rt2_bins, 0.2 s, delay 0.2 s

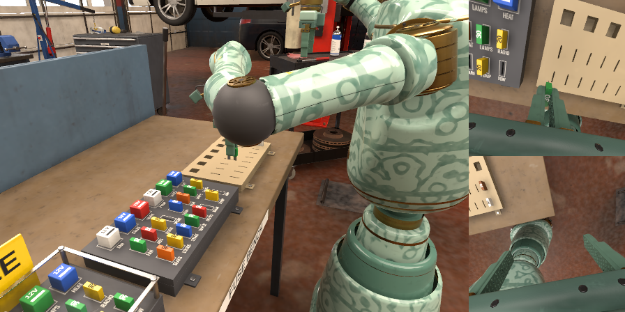R 331 -241 300, 0 0 -100, 0 -100 0, 110. L 430 191 112, 0 -1 -100, 0 -100 1, 8. Base. Camera 172 838 427, 33 -84 -43, -93 -36 -1

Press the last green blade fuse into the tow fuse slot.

0 128 128 128 128 128 128 0 128 151 118 128 128 128 255 128 128 128
